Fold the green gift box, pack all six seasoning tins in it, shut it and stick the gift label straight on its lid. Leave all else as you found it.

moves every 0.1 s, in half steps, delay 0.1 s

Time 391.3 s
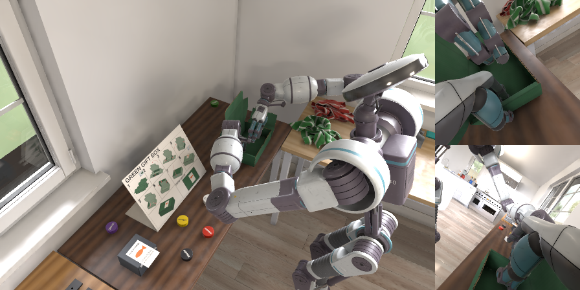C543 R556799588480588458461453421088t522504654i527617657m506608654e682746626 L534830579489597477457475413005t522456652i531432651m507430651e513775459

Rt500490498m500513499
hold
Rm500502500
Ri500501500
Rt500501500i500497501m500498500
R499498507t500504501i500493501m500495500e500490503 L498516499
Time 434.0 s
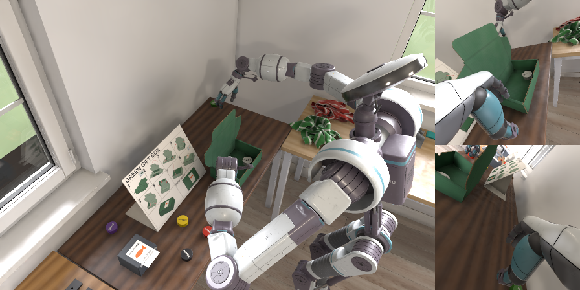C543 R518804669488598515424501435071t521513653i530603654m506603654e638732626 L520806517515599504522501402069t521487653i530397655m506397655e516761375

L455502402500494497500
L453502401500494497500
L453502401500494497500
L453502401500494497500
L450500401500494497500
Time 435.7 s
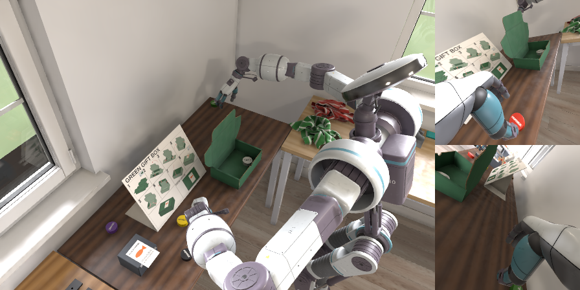C543 R518804669488598515424501435071t521513653i530603654m506603654e637732626 L496807465518598506531500405070t521487653i530397655m506397655e527703341

hold
hold
hold
L502520501
L503540502
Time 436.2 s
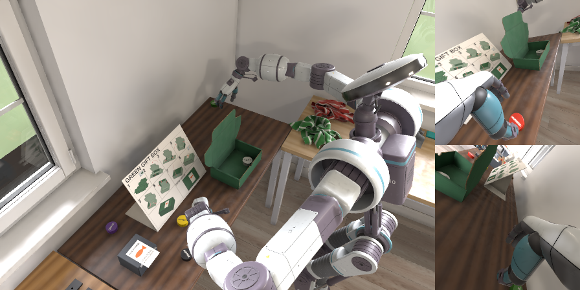C543 R518804669488598515424501435071t521513653i530603654m506603654e637732626 L496807464518598506531500405070t521487653i530397655m506397655e526704341

L505556504
L502564504
L502566504
L502560501t500496500i500501500m500502500
L502550501t500493500i500505500m500505500
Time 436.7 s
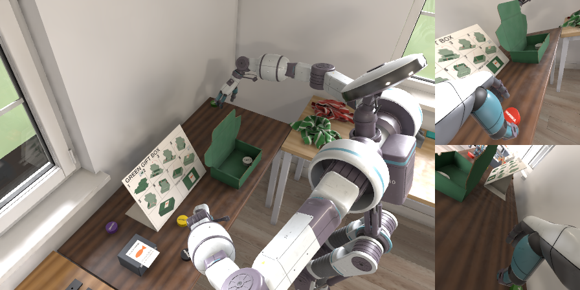C543 R518804669488598515424501435071t521513653i530603654m506603654e638732626 L497823465519598506531500405069t521487653i530397655m506397655e526717343

L500538500m500505500
L500522500t500495500i500505500m500505500
Lt500497500i500505500m500505500
Lt500497500i500505500m500505500
Lt500497500i500506500m500505500
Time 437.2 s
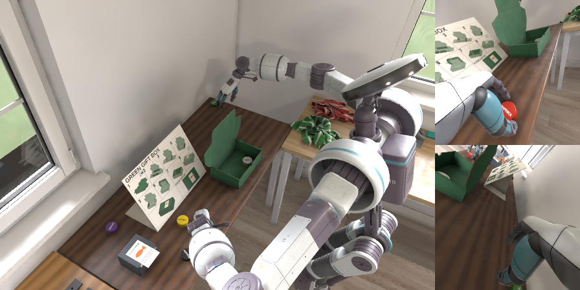C543 R519804669488598515424501435071t521513653i530603654m506603654e638732626 L497829466518598507531501405055t522479653i530404655m506404654e526722343

Lt500496500i500506500m500505500
Lt500496500i500506500m500505500
Lt500496500i500506500m500505500
Lt500501500i500501500
Lt500496499i500503499m500501500
Lt500489498i500508498m500502499
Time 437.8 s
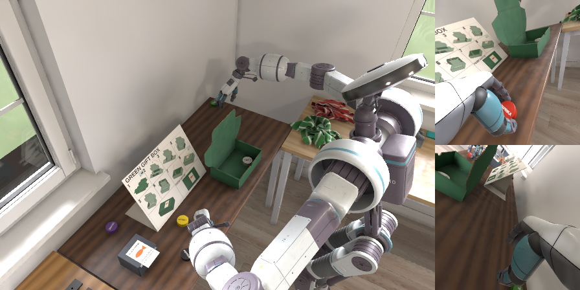C543 R518804669488598515424501435071t521513653i530603654m506603654e637732626 L497829466518598507531501405047t522477654i530411655m506409654e526722343

Lt501481496i499512497m500504499
Lt502480496i499513497m500505499
Li499513497m500506499
Li500514497
L500498497
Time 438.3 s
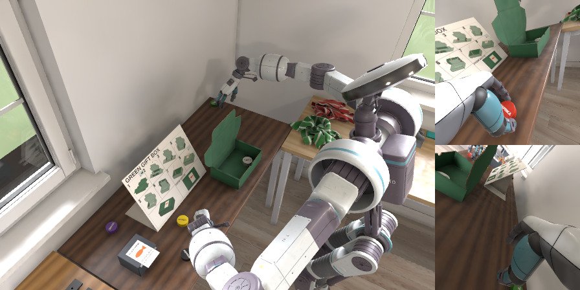C543 R518804669488598515424501435071t521513653i530603654m506603654e638732626 L497829466518598506531501405044t521474653i530412655m506409654e526722343

L500476497
L500446500
L505422509
L510414523
L522430553
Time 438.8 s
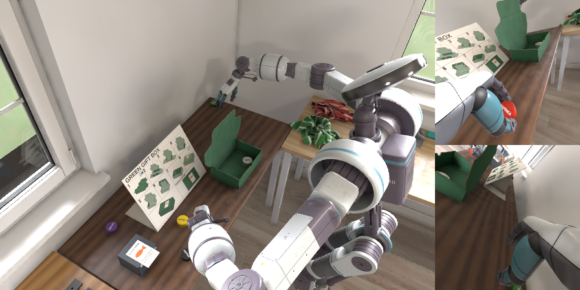C543 R518804669488598515424501435071t521513653i530603654m506603654e637732626 L497820466518598506531500405044t521475653i530412655m506410654e526714342

L536456581
L543480599e482602537
L545492603e479614550
L546496604
L546496604
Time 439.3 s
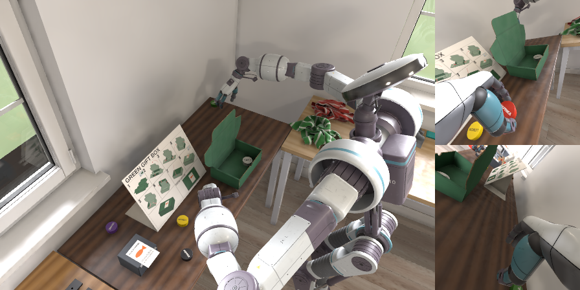C543 R518804669488598515424501435071t521513653i530603654m506603654e637732626 L506809487518598506531500405044t522475653i530412655m506410654e522730349

L546494604
L546496604
L547496602500502500500
L547496602
L546496604
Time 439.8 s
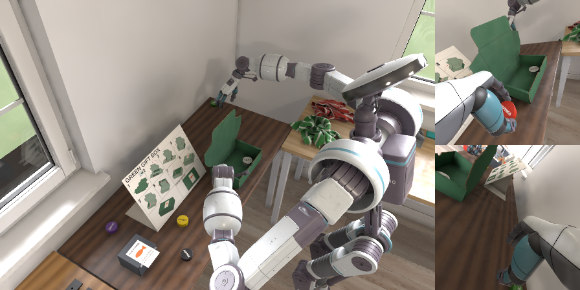C543 R518804669488598515424501435071t521513653i530603654m506603654e637732626 L519808515518598506531500405044t522475653i530412655m506410654e518761372

L546496604e490566614
L546494601
L546496601
L546498601
L544502597
